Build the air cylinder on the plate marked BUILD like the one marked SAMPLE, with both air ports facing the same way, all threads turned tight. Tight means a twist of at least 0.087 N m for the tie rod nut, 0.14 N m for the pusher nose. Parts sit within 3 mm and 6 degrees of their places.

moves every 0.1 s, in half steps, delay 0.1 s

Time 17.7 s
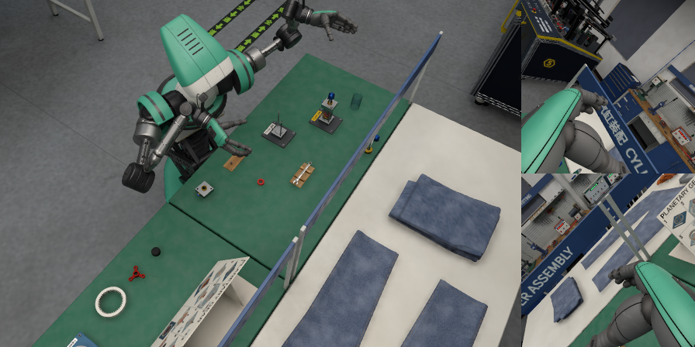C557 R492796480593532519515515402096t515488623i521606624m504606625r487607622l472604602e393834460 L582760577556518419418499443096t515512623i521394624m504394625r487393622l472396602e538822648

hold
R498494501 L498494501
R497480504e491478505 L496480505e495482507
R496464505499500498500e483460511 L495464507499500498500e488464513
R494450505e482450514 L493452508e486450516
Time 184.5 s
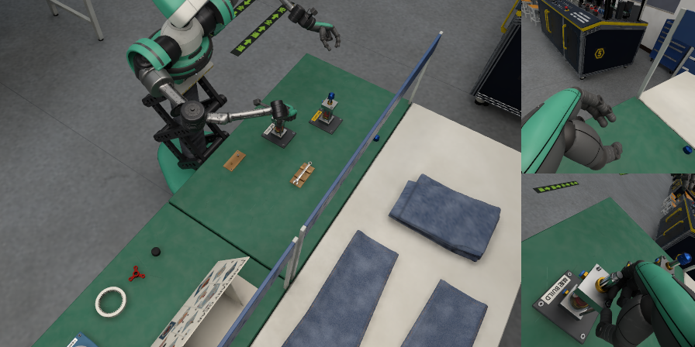C557 R531863552499600500545500589006t517531607i518563607m506543574r490541566l478539560e441808513 L589827638543567439419500442030t515476624i524431625m506430625r490460566l479460559e496791719

R500498500500546500500
R498500501500528500500
hold
hold
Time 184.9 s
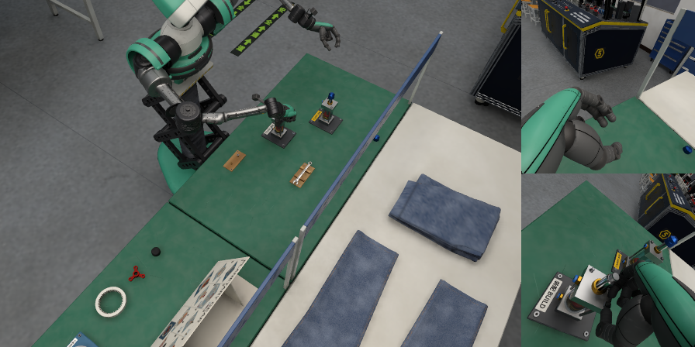C557 R531863552500600500565501576006t517531607i518563607m506543574r490541566l478539560e438807510 L589827638543567439419500442030t515476624i524431625m506430625r490460566l479460559e496791719

hold
Rt500505500i500496501
hold
Ri500495500
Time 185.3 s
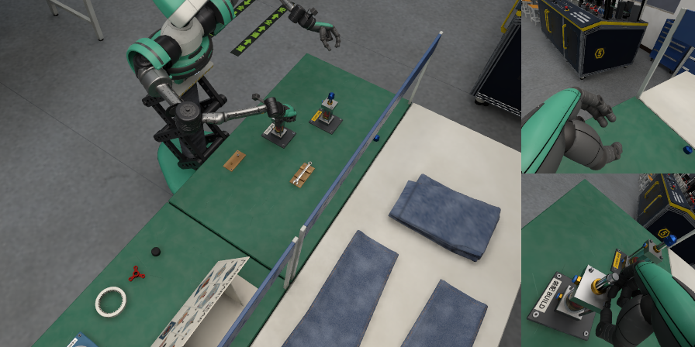C557 R531863552500600499565501576005t517532607i518562608m506543574r490541566l478539560e438807510 L589827638543567439419500442030t515476624i524431625m506430625r490460566l479460559e496791719

Rt500498499i501494499
hold
Ri500499500
Rt501504498i501497498m500500499r500500499l501500499
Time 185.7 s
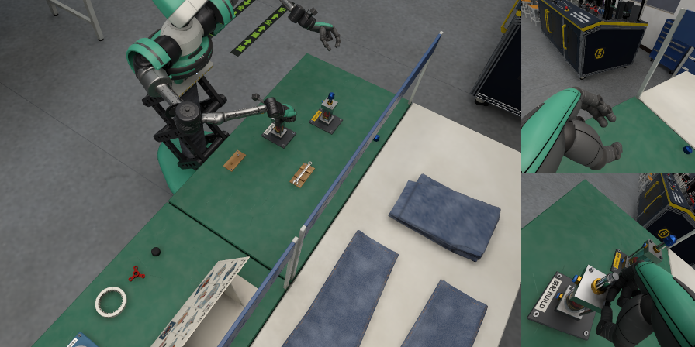C557 R531863552500600499565501576002t517532606i519556608m506543574r490541566l478539560e438807510 L589827638543567439419500442030t515476624i524431625m506430625r490460566l479460559e496791719

Rt501509496i501493495m500500497r500500497l501500497
Rt502511495i502491494
Rt501509496i502492495m500500497r500500497
R500500500500510500500t501511495i502490494m500500497r500500497l501500498
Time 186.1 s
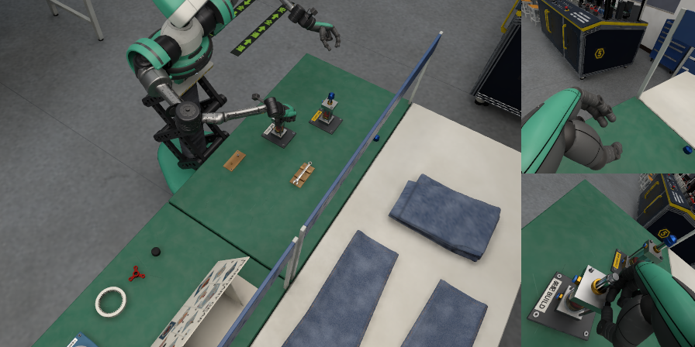C557 R531863552500600499565501576000t518534606i519556607m506543572r490541564l479539557e438807510 L589827638543567439419500442030t515476624i524431625m506430625r490460566l479460559e496791719

R500500500500532500500i501489494m500500497l501500498
R499502498500552500500t501512494i501488493m500500497r500500497l501501498
R499502498500566500500t502512494m500500497r500500497l500500498e486460485
R497504499500574500500e490466489
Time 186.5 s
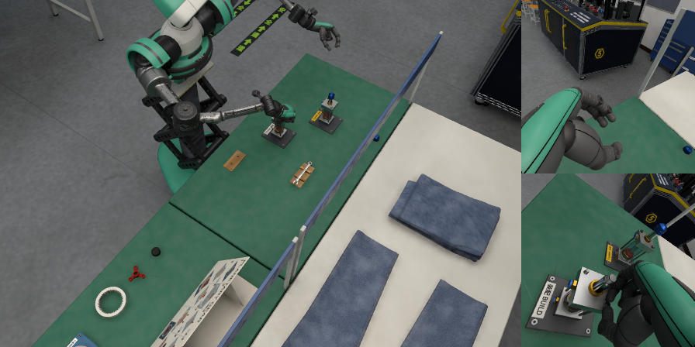C557 R531863552500600499583501555000t516535606i521555607m506543568r490540561l479540555e435801507 L589827638543567439419500442030t515476624i524431625m506430625r490460566l479460559e496791719

R496504500500580500500t503512494m500500497r500501497l500500498e495490496
R496504500500582500500
R496504500498584501500
R496504500498586501500t504512494m500501498r500501498l500501499
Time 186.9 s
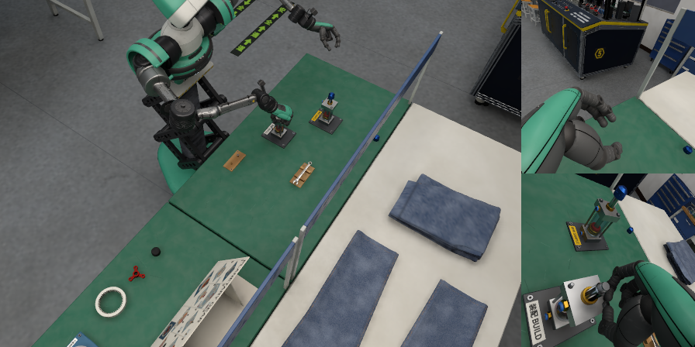C557 R530863551500600500600500499000t516535606i523555607m506543565r490541558l479540552e436800508 L589827638543567439419500442030t515476624i524431625m506430625r490460566l479460559e496791719

R496504500500582500500
R496504500500576500500e540504534
R496504502498568501500m500501499r499502499l500501499
R498504501498554501500
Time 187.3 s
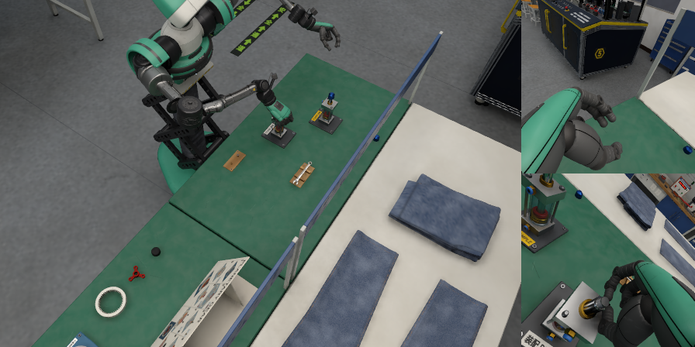C557 R530863551500600501586500449000t517535606i523555607m506544563r490542556l478541552e441800512 L589827638543567439419500442030t515476624i524431625m506430625r490460566l479460559e496791719

R498504501499530503500
R498504501499510503500
hold
hold
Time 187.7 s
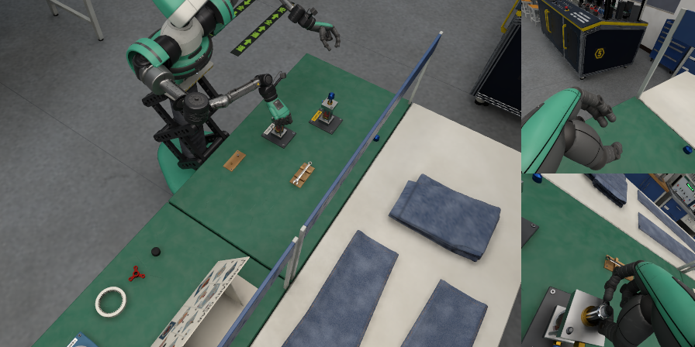C557 R530863551500600500570500428000t517535606i523555607m506545562r489543556l478542551e445801517 L589827638543567439419500442030t515476624i524431625m506430625r490460566l479460559e496791719

R500502500t503508496i498492495
R500498500501494502500t501502499i499498499
R500494500501472502500t500499500i501501500
R501492502500446500500t500498500i502501500e469488471
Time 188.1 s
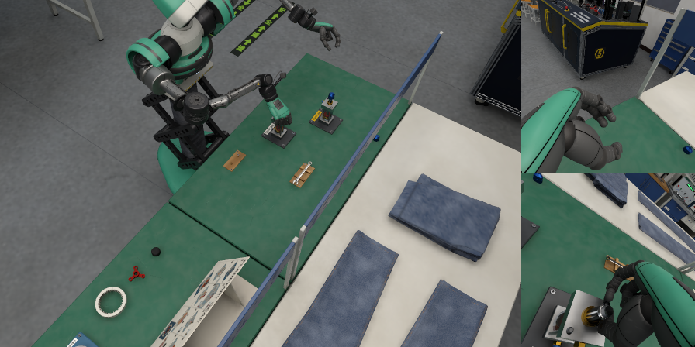C557 R530863551500600500571501430000t517535606i521555608m506545562r489543556l478542551e445801516 L589827638543567439419500442030t515476624i524431625m506430625r490460566l479460559e496791719

R502492504500428500500t500497500i501503500e462486465
R502494504501416502500t500496500i501505500m500500501r500499501l500500501e460492466
R501496502501410502500t500498500i498506500m500499505r500498504l500499504
R503498501502408499500m500498507r500499503l500499503e468498476
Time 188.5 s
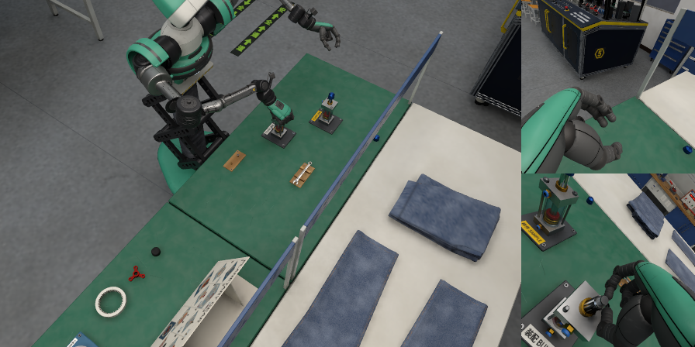C557 R530862552499600500596501472005t517532606i523558608m506545563r490543556l478542551e438799510 L589827638543567439419500442030t515476624i524431625m506430625r490460566l479460559e496791719

R503500501502410499500t501500500i497503500m500498508r500498506l501498505e479496486
R502498499502416499500i498501500m500500506r500499504l501500503
R503498501502420499500i498501500m500500505r500500504l500501503
R503504501502418499500i498500500r500500502l500500502
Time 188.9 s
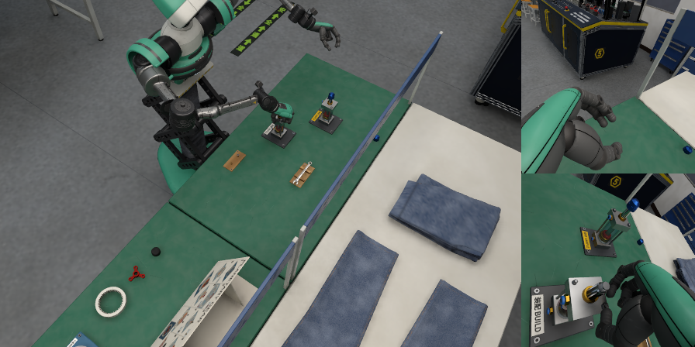C557 R530861552499600499593501537007t517531606i520562608m506543571r490541562l478540556e434799507 L589827638543567439419500442030t515476624i524431625m506430625r490460566l479460559e496791719

R501506502502418499500r500500502
R500508500502426499500r500500502
R500508500500442500500r500500502l501500501e532516531
R500504500500468500500l501500501e521502519
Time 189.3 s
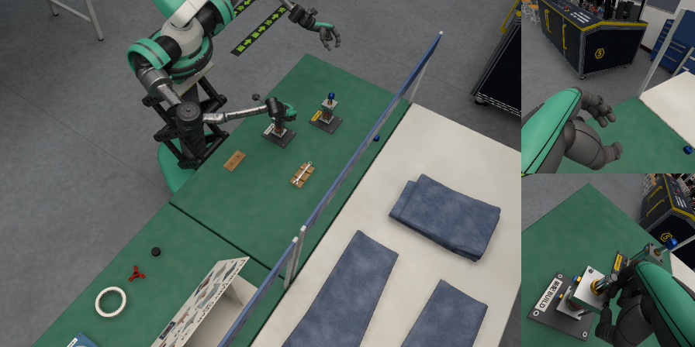C557 R531863552500600500552500585007t518531606i518563608m506543574r490541565l478540558e441808513 L589827638543567440419500442030t515476624i524431625m506430625r490460566l479460559e496791719

Rr500499501
Rl500499501
hold
hold
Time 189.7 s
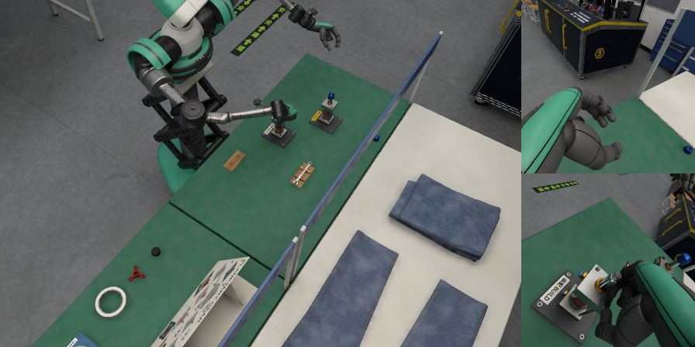C557 R531863552500600500545500589007t518531606i518563608m506543574r490540566l479540559e442808514 L589827638543567439419500442030t515476624i524431625m506430625r490460566l479460559e496791719

R500500500500532500500
R500500500500560500500l501500500
R497498499499544498500
R498498501499516498500
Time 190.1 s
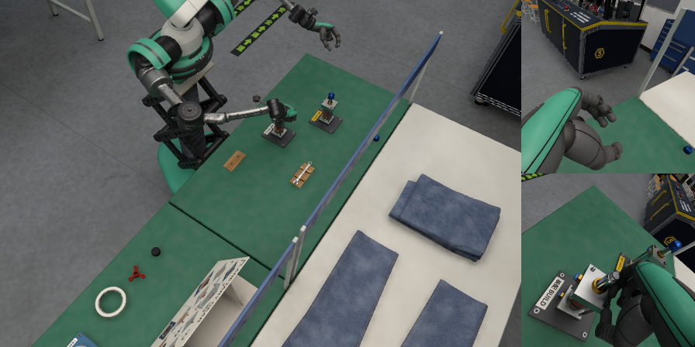C557 R531863552500600500566500575007t518531606i518563608m506543574r490540566l479539560e437806510 L589827638543567439419500442030t515476624i524431625m506430625r490460566l479460559e496791719

hold
hold
R500500500t500502500i500498500
Rt500505500i500495500
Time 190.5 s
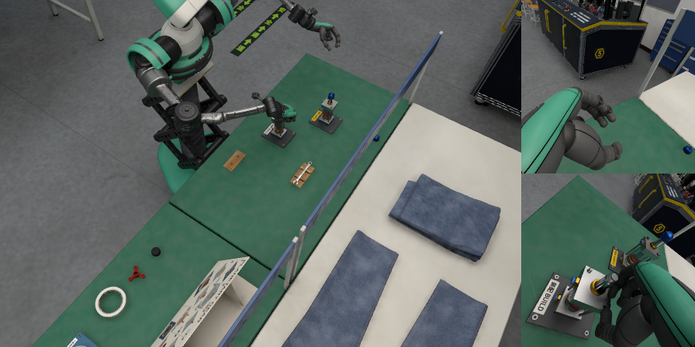C557 R531863552500600499569500573007t518531606i518562608m506543574r490540566l479539560e437806509 L589827638543567439419500442030t515476624i524431625m506430625r490460566l479460559e496791719

hold
Ri501495500
Rt500498500i501495500
Rt500497500i501495500
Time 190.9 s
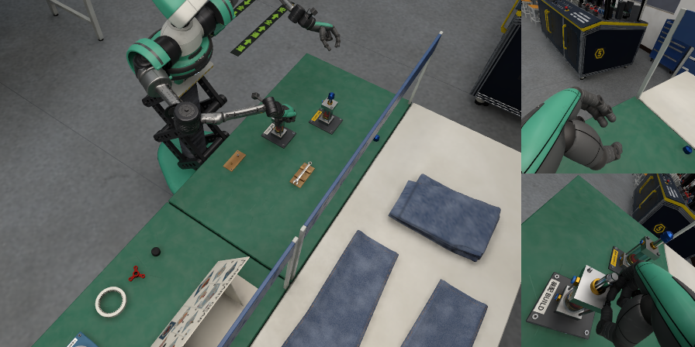C557 R531863552500600499569500573001t518534606i518558608m506543574r490540566l479539560e437806509 L589827638543567439419500442030t515476624i524431625m506430625r490460566l479460559e496791719

Rt500501499i500498499
Rt500504498i500498498m500500498r500500498l500500498
R499500498500504500500t500506498i500497498m500500497r500500497
R499500498500524500500l500500498
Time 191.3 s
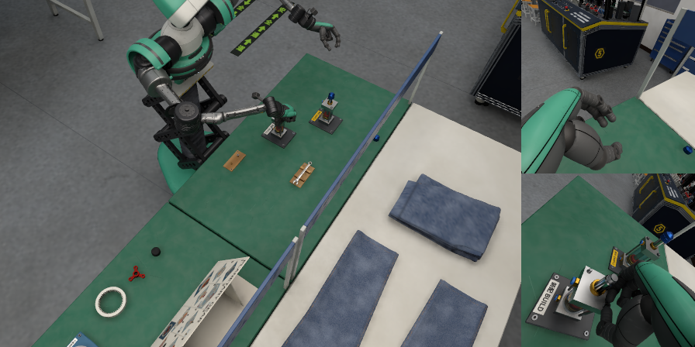C557 R531863552500600499569500573001t518533606i519555608m506543574r490540566l479539559e437806509 L589827638543567439419500442030t515476624i524431625m506430625r490460566l479460559e496791719

R499502498500546500500t501503499m500500498r500501498l500501498
R499502498500562500500t501504499i501496498m500500498r500501498e486462487
R497504499500570500500i501495498
R496504497500576500500e496488497
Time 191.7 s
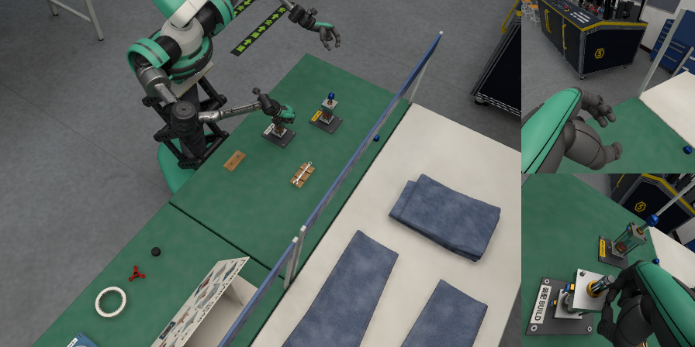C557 R531863552500600499590500543000t517534606i519555608m506543570r490541562l478540556e434799507 L589827638543567439419500442030t515476624i524431625m506430625r490460566l479460559e496791719

R495502498500582500500t501505498i501495497m500500498r500501498l501500499
R495504498500584500500
R497504499498584501500t501505497i501493496m500501498l500500498
R497502499498582501500t501506497r500500499
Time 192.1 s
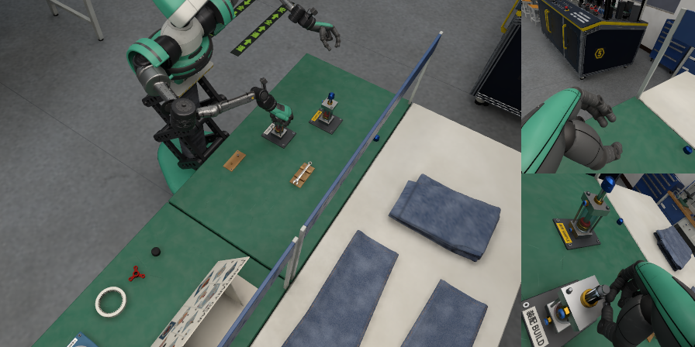C557 R530863551500600500599500484000t517535606i519556608m507543568r490541561l479540555e437800509 L589827638543567439419500442030t515476624i524431625m506430625r490460566l479460559e496791719

R495502498500576500500i501492496m500501499r500500499
R495504498500568500500t501508497i502491496m500500499r500500498l500501499e537502533
R497504499499556503500
R497504499499534503500t501509496i502490495m500500498r500501498l501501499
